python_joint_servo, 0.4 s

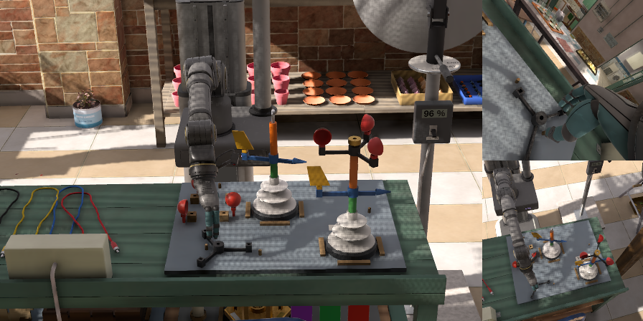R joints 0 59 6 43 -3 42 -4, 713 51 937, -1 -1 -100, 99 13 -1, 44, tips 13 11 105, 17 68 105, 3 67 105. Torso joints 531. Base. Camera 2282 200 1891, -89 -4 -45, -3 100 -3
arm.servo_j([-0.005, 1.031, 0.102, 0.753, -0.048, 0.725, -0.076])
arm.gripper.move(0.044)
arm.move_thumb(0.013, 0.011, 0.105)
arm.move_index(0.017, 0.068, 0.105)
arm.move_middle(0.003, 0.067, 0.105)
torso.move(0.531)
base.move(0.000, 0.000, 0.000)

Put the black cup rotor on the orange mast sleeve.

arm.servo_j([-0.009, 1.047, 0.100, 0.757, -0.049, 0.700, -0.071])
base.move(0.000, 0.000, 0.001)
